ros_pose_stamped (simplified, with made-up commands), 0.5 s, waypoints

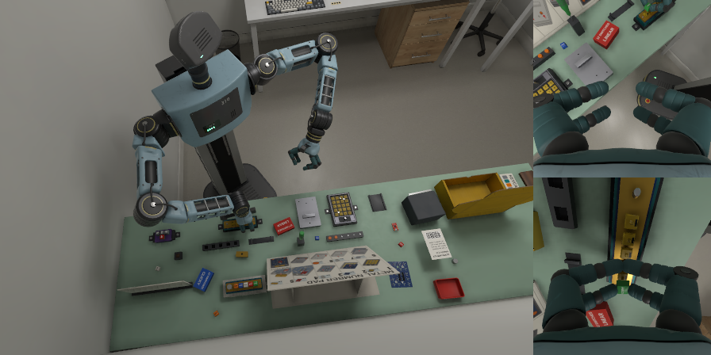R 394 -117 857, 0 0 -100, -93 36 0, 0, tips 19 -6 109, 19 7 108, -19 15 108, -19 -13 108. L 382 185 989, 20 -58 -79, -94 -33 0, 29, tips 19 22 109, 19 -23 109, -19 -22 109, -19 23 109. Base. Camera 811 -217 2055, -40 22 -89, 58 81 -6
right_pose: {position: {x: 0.3938, y: -0.1174, z: 0.8568}, orientation: {x: -0.564, y: 0.826, z: -0.001, w: 0.000}}
right_gripper: {position: 0.0000}
right_thumb: {thumb_x: 0.0186, thumb_y: -0.0057, thumb_z: 0.1086}
right_index: {index_x: 0.0186, index_y: 0.0075, index_z: 0.1082}
right_middle: {middle_x: -0.0186, middle_y: 0.0147, middle_z: 0.1083}
right_ring: {ring_x: -0.0186, ring_y: -0.0135, ring_z: 0.1082}
left_pose: {position: {x: 0.3822, y: 0.1847, z: 0.9887}, orientation: {x: 0.773, y: -0.545, z: 0.265, w: 0.188}}
left_gripper: {position: 0.0290}
left_thumb: {thumb_x: 0.0186, thumb_y: 0.0225, thumb_z: 0.1089}
left_index: {index_x: 0.0186, index_y: -0.0227, index_z: 0.1091}
left_middle: {middle_x: -0.0186, middle_y: -0.0224, middle_z: 0.1090}
left_ring: {ring_x: -0.0186, ring_y: 0.0225, ring_z: 0.1091}
base: {forward: 0.0000, left: 0.0000, turn_left: 0.000}

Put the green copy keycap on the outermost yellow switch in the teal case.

right_pose: {position: {x: 0.3922, y: -0.1187, z: 0.8515}, orientation: {x: -0.545, y: 0.839, z: -0.001, w: 0.000}}
right_gripper: {position: 0.0001}
right_thumb: {thumb_x: 0.0186, thumb_y: -0.0051, thumb_z: 0.1075}
right_index: {index_x: 0.0186, index_y: 0.0060, index_z: 0.1072}
right_middle: {middle_x: -0.0186, middle_y: 0.0130, middle_z: 0.1071}
right_ring: {ring_x: -0.0186, ring_y: -0.0111, ring_z: 0.1067}
left_pose: {position: {x: 0.3822, y: 0.1847, z: 0.9887}, orientation: {x: 0.772, y: -0.546, z: 0.264, w: 0.188}}
left_thumb: {thumb_x: 0.0186, thumb_y: 0.0222, thumb_z: 0.1090}
left_index: {index_x: 0.0186, index_y: -0.0229, index_z: 0.1093}
left_middle: {middle_x: -0.0186, middle_y: -0.0221, middle_z: 0.1091}
left_ring: {ring_x: -0.0186, ring_y: 0.0224, ring_z: 0.1093}
base: {forward: 0.0000, left: 0.0001, turn_left: 0.001}
